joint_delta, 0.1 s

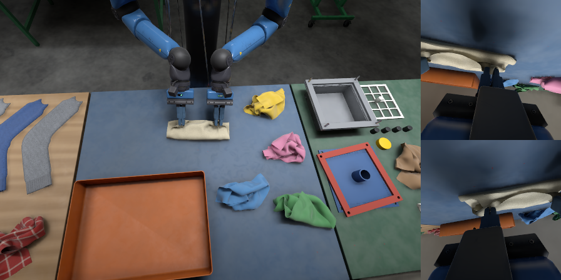R joints -43 -22 118 -29 -65 -134, 389 -66 51, 67 1 -74, -2 100 0, 2. L joints -42 -23 119 -30 -66 -132, 385 77 49, 67 1 -75, -2 100 0, 8. Torso joints 706. Base. Camera 738 10 704, -39 5 -92, 0 100 6

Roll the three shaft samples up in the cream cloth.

R466477491458524560498 L462480491457518561496 B500500500
